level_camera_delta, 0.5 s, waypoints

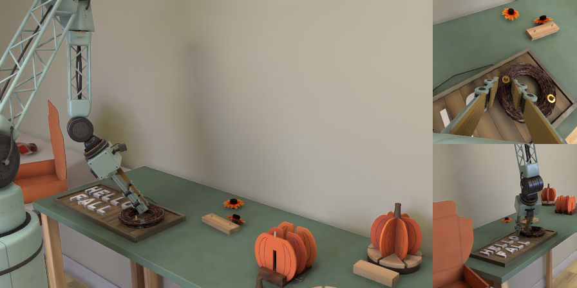R -289 712 1697, 53 85 6, 12 0 -99, 36. Camera 760, -1 28 96, 100 3 0

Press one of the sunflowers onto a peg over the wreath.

R500500500500500500512
